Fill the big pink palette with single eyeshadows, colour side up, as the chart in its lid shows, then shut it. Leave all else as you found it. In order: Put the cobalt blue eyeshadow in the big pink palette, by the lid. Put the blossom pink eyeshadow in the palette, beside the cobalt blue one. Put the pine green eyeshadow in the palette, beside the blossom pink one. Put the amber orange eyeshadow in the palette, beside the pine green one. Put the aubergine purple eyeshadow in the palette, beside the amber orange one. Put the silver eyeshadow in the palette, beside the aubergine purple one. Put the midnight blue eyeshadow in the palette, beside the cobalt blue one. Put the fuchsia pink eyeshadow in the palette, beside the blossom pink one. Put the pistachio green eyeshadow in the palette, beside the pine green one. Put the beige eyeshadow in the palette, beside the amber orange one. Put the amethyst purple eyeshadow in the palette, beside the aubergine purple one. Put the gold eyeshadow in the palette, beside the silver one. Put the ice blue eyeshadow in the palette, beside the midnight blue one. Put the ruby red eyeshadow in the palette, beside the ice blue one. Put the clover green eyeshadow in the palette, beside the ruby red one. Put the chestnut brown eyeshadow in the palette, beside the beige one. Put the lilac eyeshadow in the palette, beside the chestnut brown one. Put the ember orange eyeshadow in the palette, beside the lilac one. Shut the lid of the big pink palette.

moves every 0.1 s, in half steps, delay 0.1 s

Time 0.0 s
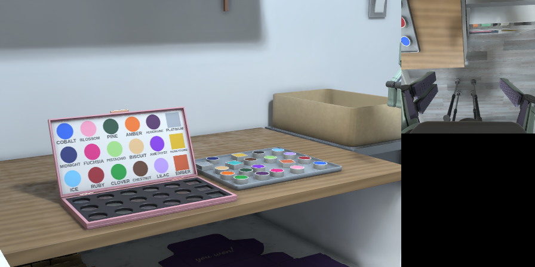C512 R627549570500600500588500547120e711508544

hold
B501502500
B504506501
B509513502
B514520503
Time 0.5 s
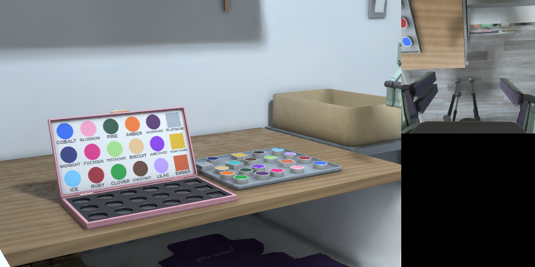C512 R624549570500600500588500547120e708508544

B518527503
B520532504
B523536505
B526539505
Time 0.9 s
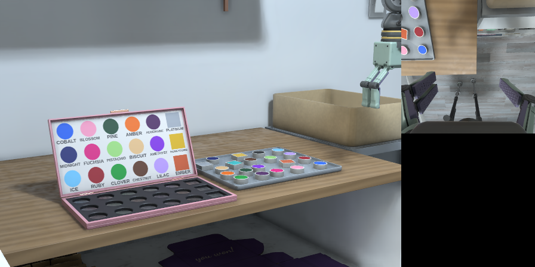C512 R607549570500600500588500548120e692508545

B527541505
B527542505
B527542506
B527541506
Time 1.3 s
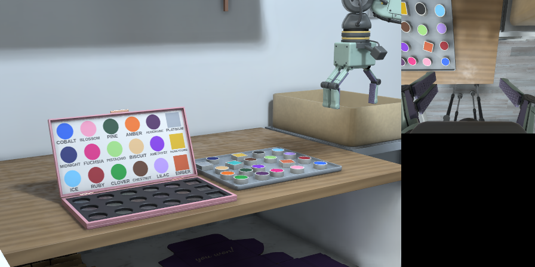C512 R584549571500600500587500550120e669508547

B526539505
B524536504
B520531504
B517526504
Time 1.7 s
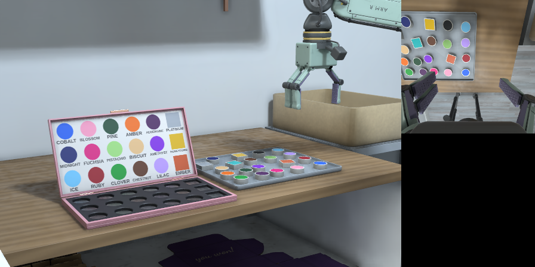C512 R564549571500600500586500551120e649508548

B513519503
B509513502
hold
hold
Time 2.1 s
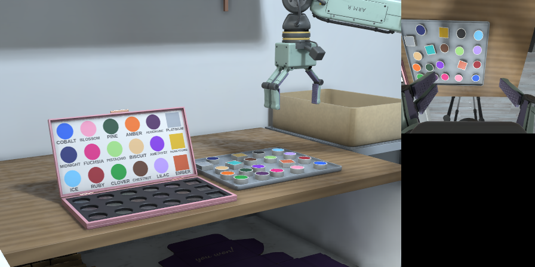C512 R555549571500600500586500551120e641508549

hold
hold
hold
hold
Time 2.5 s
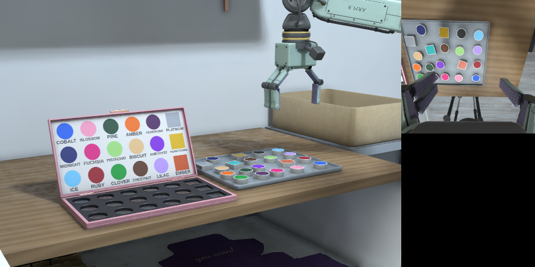C512 R556549571500600500586500551120e641508549

hold
R506506497500516500460
R511514494500532500460
R519522489500540500460
R524528486500540500460
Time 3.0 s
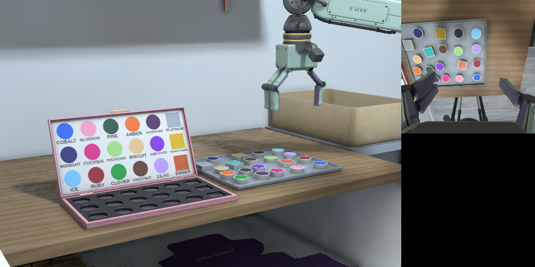C512 R558551570500600500592500538114e644508547

R528534484500540500460
R532540481500540500460
R534542481498540500460
R532542481498538500460e536518484
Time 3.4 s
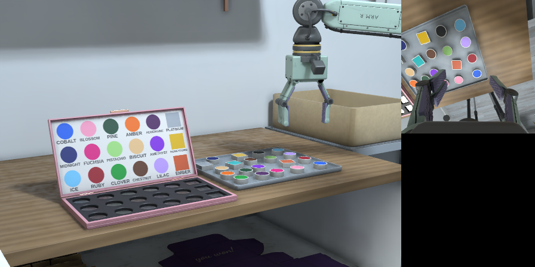C512 R564558566500600500600500510080e651508543

R528542484500538500464e531534493
R526542484500540500500e529530492
R521540489500540500500
R513534492500536500500
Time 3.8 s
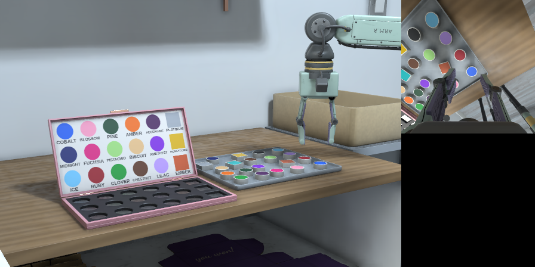C512 R569567563500600500598500481043e657513541

R505524495500524500500
R502514500
hold
hold
